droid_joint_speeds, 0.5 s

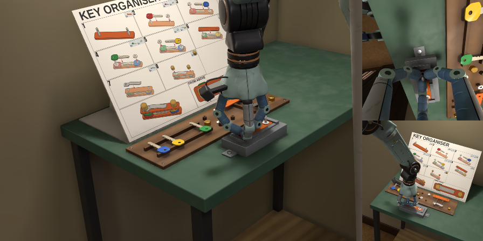R joints 27 34 108 6 32 8, 412 -221 29, 1 -1 -100, 77 -64 1, 8, tips 0 -12 133, 10 6 133, -11 6 133. Torso joints 292. Base. Camera -171 484 495, 67 -61 -43, -70 -71 -6

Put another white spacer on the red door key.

[0.00, 0.00, 0.00, 0.00, 0.00, 0.00, 0.89, 0.000, -0.013, 0.003, 0.016, 0.008, 0.005, -0.013, 0.006, 0.005, 0.000, 0.000, 0.000, 0.000]
